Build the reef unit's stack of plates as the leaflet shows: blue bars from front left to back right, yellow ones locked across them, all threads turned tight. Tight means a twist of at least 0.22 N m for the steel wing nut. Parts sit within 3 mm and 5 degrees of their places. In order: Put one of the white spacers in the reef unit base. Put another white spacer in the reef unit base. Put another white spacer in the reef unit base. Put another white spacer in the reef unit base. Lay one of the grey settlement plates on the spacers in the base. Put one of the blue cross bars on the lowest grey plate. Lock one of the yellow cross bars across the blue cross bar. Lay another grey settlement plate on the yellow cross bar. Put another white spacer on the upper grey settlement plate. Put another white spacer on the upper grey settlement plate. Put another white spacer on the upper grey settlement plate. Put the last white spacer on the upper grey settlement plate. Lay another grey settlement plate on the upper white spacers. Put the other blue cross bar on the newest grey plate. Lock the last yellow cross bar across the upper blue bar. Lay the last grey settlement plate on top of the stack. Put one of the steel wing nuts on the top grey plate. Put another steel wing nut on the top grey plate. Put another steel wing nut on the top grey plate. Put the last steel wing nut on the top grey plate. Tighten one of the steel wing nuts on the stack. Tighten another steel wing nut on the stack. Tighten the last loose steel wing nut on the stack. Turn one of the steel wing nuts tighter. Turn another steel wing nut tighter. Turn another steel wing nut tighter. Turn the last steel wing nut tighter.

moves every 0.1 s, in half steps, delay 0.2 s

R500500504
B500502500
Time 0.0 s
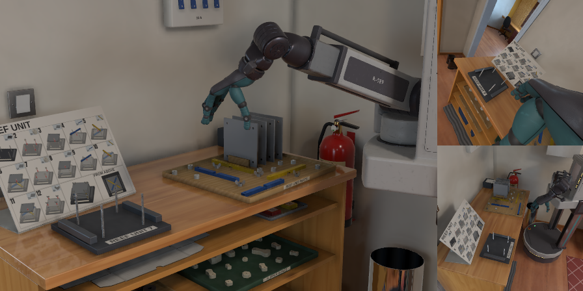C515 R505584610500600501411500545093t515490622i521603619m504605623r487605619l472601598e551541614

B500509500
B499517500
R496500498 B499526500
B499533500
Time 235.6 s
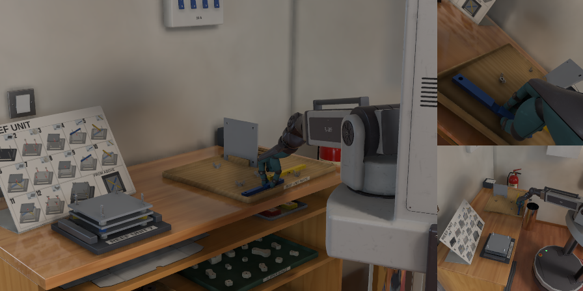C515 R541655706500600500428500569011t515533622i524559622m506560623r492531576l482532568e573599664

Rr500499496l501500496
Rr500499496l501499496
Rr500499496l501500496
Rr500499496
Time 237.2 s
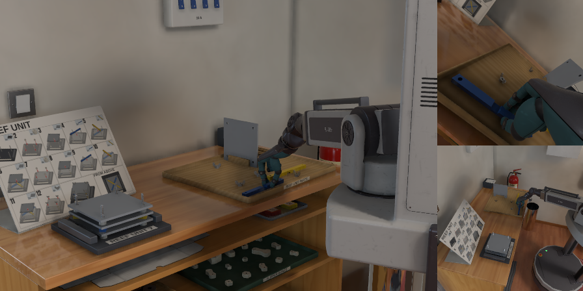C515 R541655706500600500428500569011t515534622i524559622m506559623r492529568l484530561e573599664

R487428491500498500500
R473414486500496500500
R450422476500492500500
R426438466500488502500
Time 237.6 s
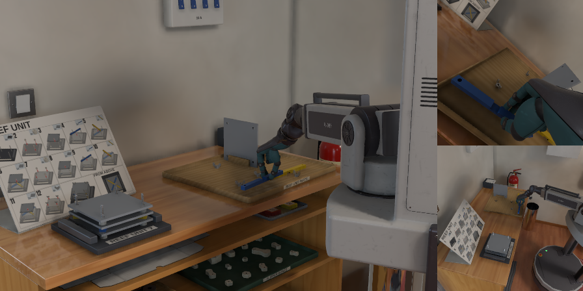C515 R540646705500600500428501569011t515533622i524559622m506559623r492529568l484530561e572591663

R413456459500486502500
R407474457498484502500
R405482457498484502500
R403482455498484502500
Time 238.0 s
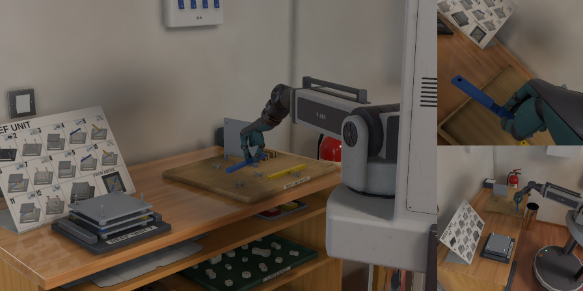C515 R525632699501600500422501563011t515533622i524559622m506559623r492529568l484530561e561579658

R405484453498484502500
R403486451498484504500
R406486447498484504500
R408488445500484502500
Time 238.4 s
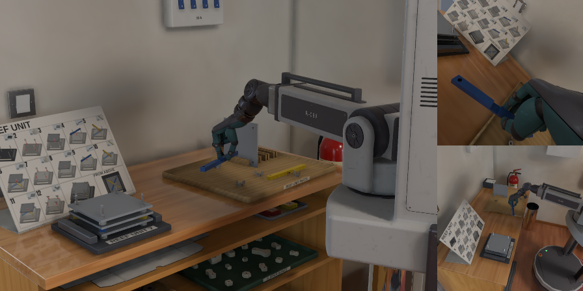C515 R503628689501600499415501553011t515533622i524559622m506559623r492529568l484530561e545576654

R410490443500484502500
R412492441498484502500
R412492437498482502500
R413494435498482504500
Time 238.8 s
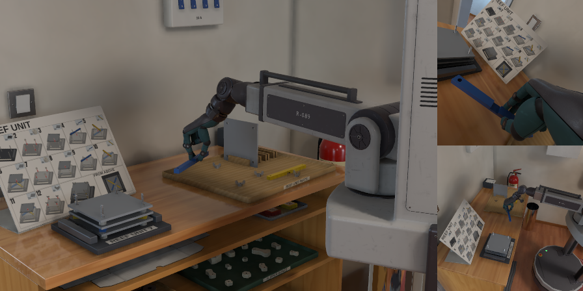C515 R484625679500600499410501544011t515533622i524559622m506559623r492529568l484530561e529573648

R415496433498484504500
R417498432498484502500
R419500430498482502500
R421500428498482502500
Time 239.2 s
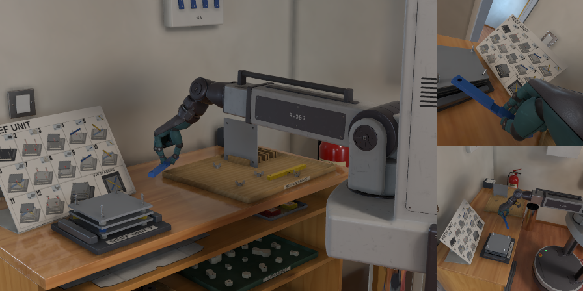C515 R462623663500600497405501531011t515533622i524559622m506559623r492529568l484530561e513572640

R423500424498484502500
R425502424498484502500
R427504428498484502500
R433508435498484502500
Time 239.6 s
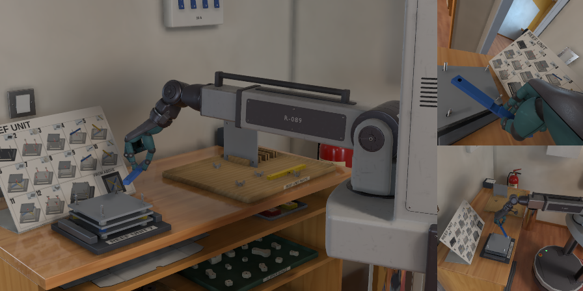C515 R446623649500600497402501519011t515533622i524559622m506559623r492529568l484530561e497572631

R455520455498490502500
R480528478498496502500
R494520494
hold
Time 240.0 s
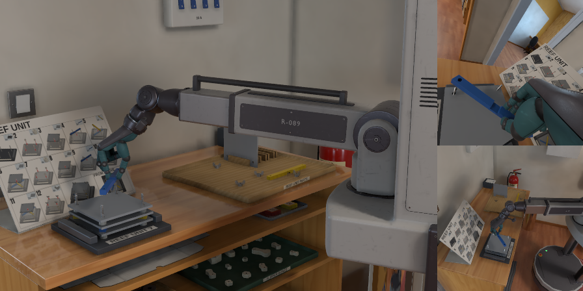C515 R430626633501600496400501508011t515533622i524559622m506559623r492529568l484530561e484573623

hold
hold
hold
R502500502500498500500
hold
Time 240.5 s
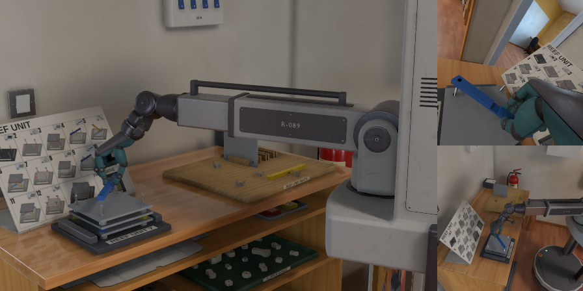C515 R429628632500600495400500507011t515533622i524559622m506559623r492529568l484530561e483576623

R504500502
hold
hold
hold
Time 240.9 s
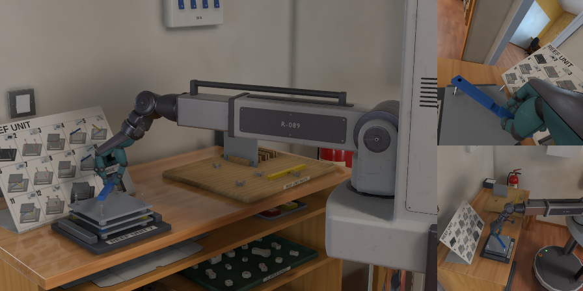C515 R429628632500600495400500506011t515533622i524559622m506559623r492529568l484530561e483576623

R502506498502500504500
R502510498504500506500
R502510498504500504500
R502508498
R502508500
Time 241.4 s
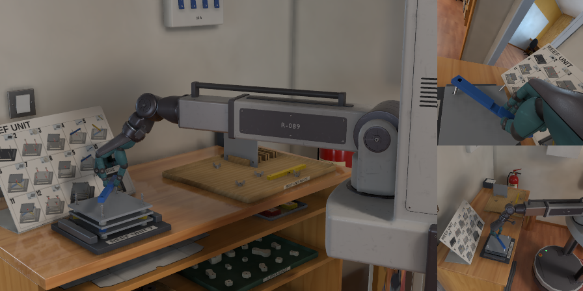C515 R429629632498600496400498506011t515533622i524559622m506559623r492529568l484530561e485577622

R502508500
R502510500
R504514500
R504520500
